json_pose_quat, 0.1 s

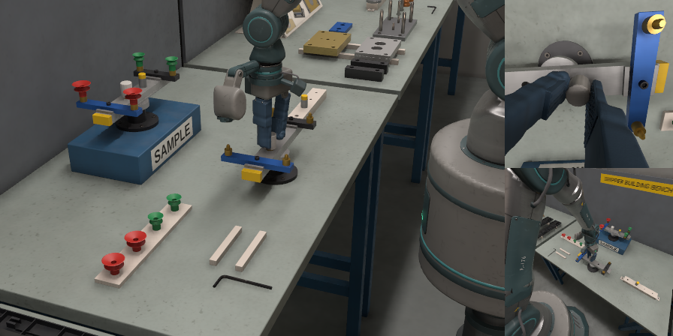R 507 21 100, 1 0 -100, 36 93 0, 24. Base. Camera 52 1275 744, 32 -82 -47, -93 -35 -1
{"arm": {"position": [0.507, 0.021, 0.100], "rotation": [0.003, 0.182, 0.983, 0.002], "gripper": 0.024}, "base": [0.000, 0.000, 0.000]}

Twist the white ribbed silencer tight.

{"arm": {"position": [0.508, 0.020, 0.100], "rotation": [0.002, 0.272, 0.962, 0.001], "gripper": 0.000}}
